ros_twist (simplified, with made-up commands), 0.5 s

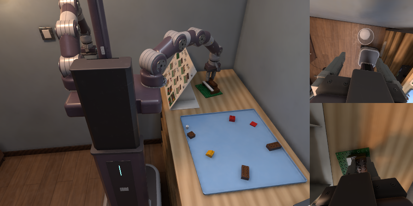R 444 -584 62, 10 4 -99, 31 -95 0, 31. L 479 224 196, 0 0 -100, 0 -100 0, 94. Base. Camera -866 -194 886, 79 0 -62, -3 -100 -4

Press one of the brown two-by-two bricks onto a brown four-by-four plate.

right_twist: {linear: {x: -0.002, y: 0.001, z: -0.007}, angular: {x: 0.00, y: 0.00, z: 0.00}}
right_gripper: {position: 0.000}
left_twist: {linear: {x: -0.001, y: 0.001, z: 0.001}, angular: {x: 0.00, y: 0.00, z: 0.00}}
left_gripper: {position: 0.094}
cmd_vel: {linear: {x: 0.000, y: 0.000}, angular: {z: 0.000}}
